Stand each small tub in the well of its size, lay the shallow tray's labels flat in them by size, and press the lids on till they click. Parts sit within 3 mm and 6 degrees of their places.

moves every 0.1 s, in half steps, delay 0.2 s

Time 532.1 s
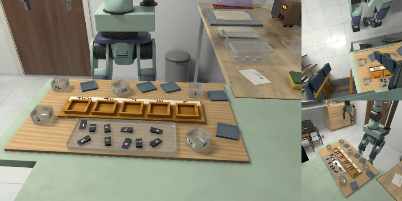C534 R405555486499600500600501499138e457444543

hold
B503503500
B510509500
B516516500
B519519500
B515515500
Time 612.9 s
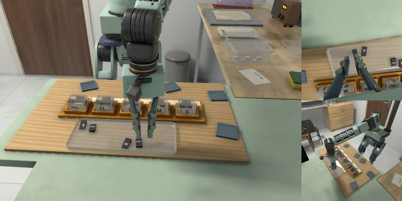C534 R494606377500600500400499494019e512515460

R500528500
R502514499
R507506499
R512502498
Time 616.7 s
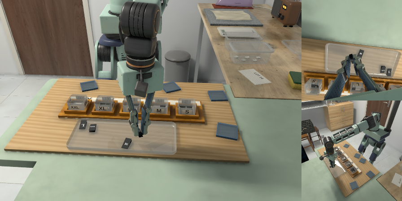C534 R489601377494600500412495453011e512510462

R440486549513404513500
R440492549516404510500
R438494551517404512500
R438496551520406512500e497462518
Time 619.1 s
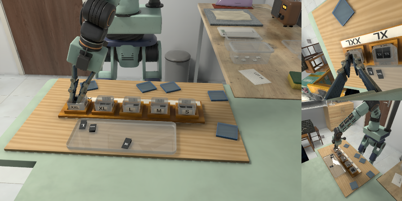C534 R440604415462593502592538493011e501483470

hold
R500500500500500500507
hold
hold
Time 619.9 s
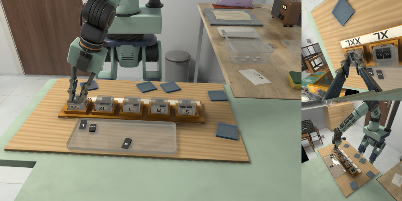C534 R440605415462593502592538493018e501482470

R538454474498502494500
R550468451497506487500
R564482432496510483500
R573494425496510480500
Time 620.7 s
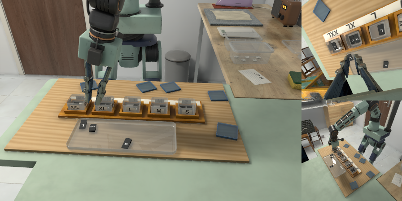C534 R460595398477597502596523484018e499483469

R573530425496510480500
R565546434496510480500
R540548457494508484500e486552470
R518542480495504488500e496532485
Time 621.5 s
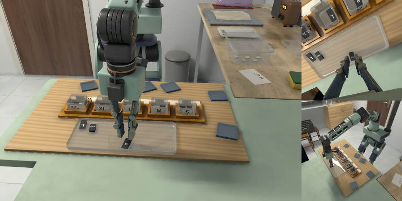C534 R482606375500600500596500472018e493504456

R500516500500500500507
R498530501
R498530501
R500518500
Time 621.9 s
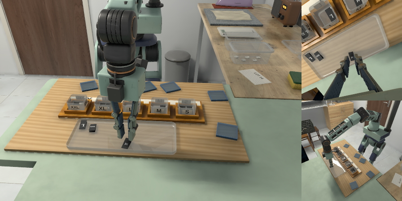C534 R482607375500600500596500472019e493504456

hold
R500502500
hold
hold
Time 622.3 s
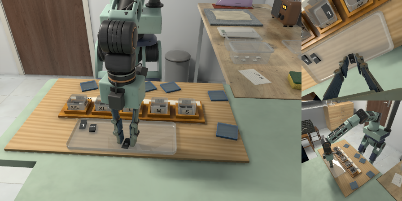C534 R482612375500600500596500472025e493507455

R500500500500500500484
hold
hold
hold
hold
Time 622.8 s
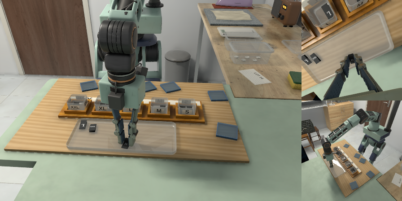C534 R482612375500600500596500472017e493506455

hold
R500498500
R500486500
R503472503498500501500
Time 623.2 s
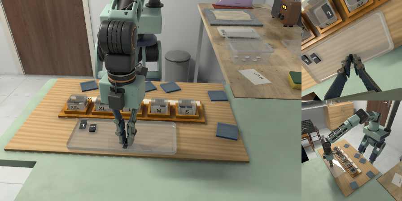C534 R482612375500600500596500472011e493506455

R510450515499496508500
R521436529503492516500
R542442551504488520500
R556462571503486523500
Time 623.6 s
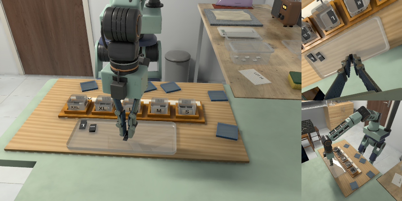C534 R484602378494600500597506475011e497499459

R563480583505486525500e591464567
R568492589506488526500
R568500586507488525500
R564504585507488525500
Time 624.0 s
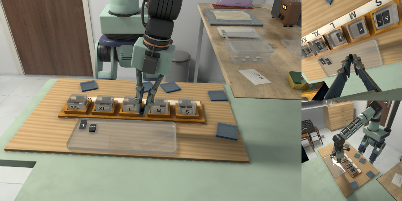C534 R495597393479598500597520483011e511491470

R548506564506490521500
R533510543506494513500
R514508520
hold
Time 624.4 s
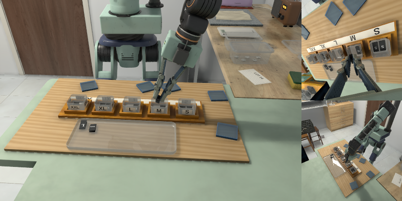C534 R508598409463593501593537492011e527489485

hold
hold
R494518499
R488536502501498502500
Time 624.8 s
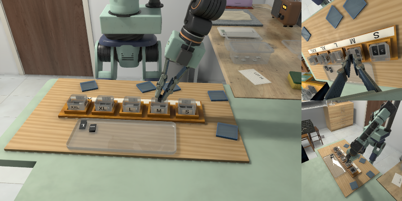C534 R508598410463593502593537493011e528490485

R487534503
R491520502500500500500
R494508499
hold
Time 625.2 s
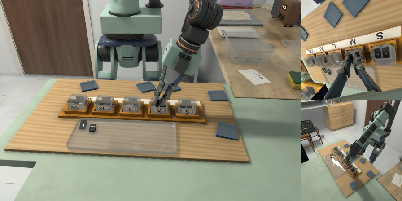C534 R506604411462593502592538494011e528492483

hold
hold
R500500500500500500508
hold
hold
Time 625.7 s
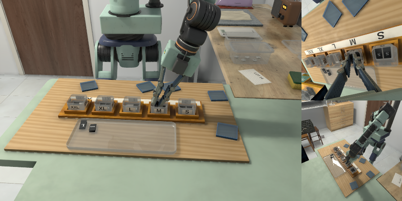C534 R506605411463593502592537493011e528492483

hold
R507488499
R516464497
R506454495493516498500
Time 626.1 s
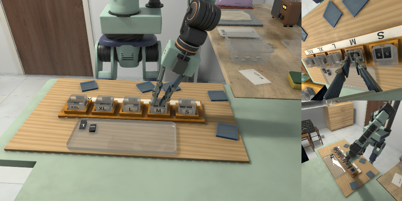C534 R506605411463593502592537493018e528492483

R482462491481546495500e498484510
R459480487474570493500e494492499
R448488481471584493500e488498489
R441492479470590491500e485502481
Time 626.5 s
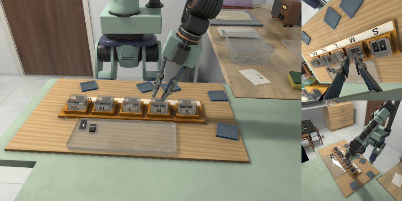C534 R504596409466594502589533469019e527489485

R438496478471592490500e484504480
R437498480474594490500e481508477
R437500480476596489500e478510474
R438502478477594491500
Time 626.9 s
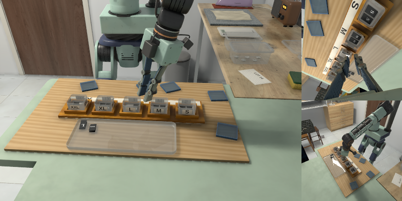C534 R493595405473596502557517419019e525489482

R438502478480594491500
R441504479481594490500
R438506478484596490500
R439510480487596490500e471528464
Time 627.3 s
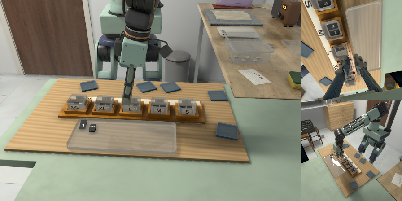C534 R480595400482598502489500401019e520492475

R442516480488596489500e470534463
R448526481490596490500
R452538482491598489500
R467540488494584489500
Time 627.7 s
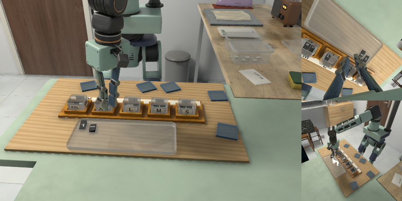C534 R467597396491600501425494434019e513498467

R482534494496560493500
R496522498499534496500
hold
hold
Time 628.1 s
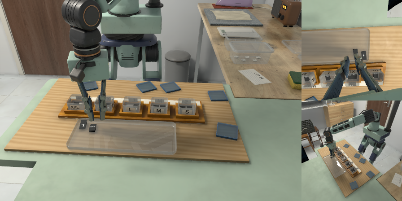C534 R459606393499600500400499492019e506505460

R500498500498500501500
R500500500
hold
R500508500500498500506
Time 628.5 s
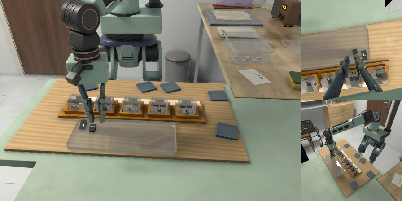C534 R459606393500600499400500495019e506505460

R500524500
R502530499
R502520499
R503508500
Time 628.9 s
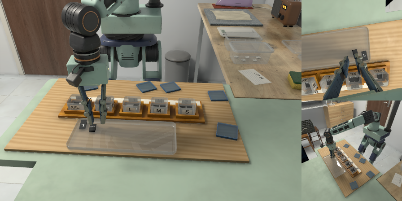C534 R459610393500600500400500495025e506507460

R507504502
R511502501
R516502500
R513500500
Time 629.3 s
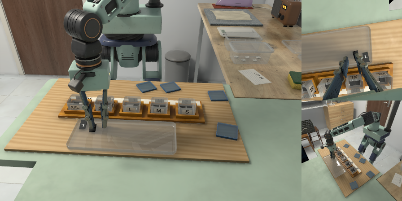C534 R460611393499600499400499495025e506507460

R507494499e510506502
R496488498e503504500
R485486494e489498496
R480486491e484498493
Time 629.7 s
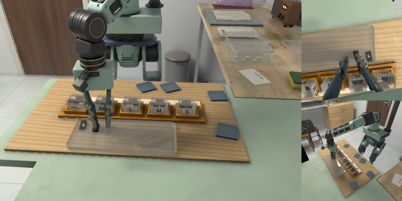C534 R462611393499600499400499495025e508508460

R481490492e484498493
R486494496
hold
R499498498
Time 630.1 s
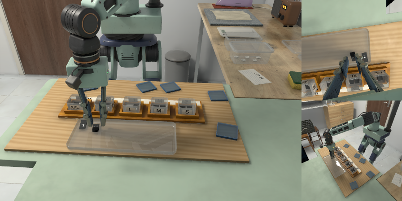C534 R458608391500600500400500495025e505507459

hold
hold
R500512500500498500500
R500522500500496500500
R500522500
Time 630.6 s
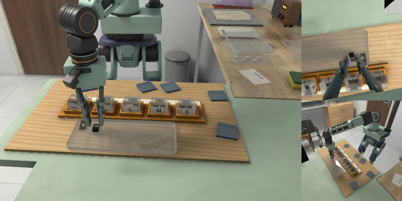C534 R458608391500600499400500494025e505508459

R498514501
hold
hold
hold
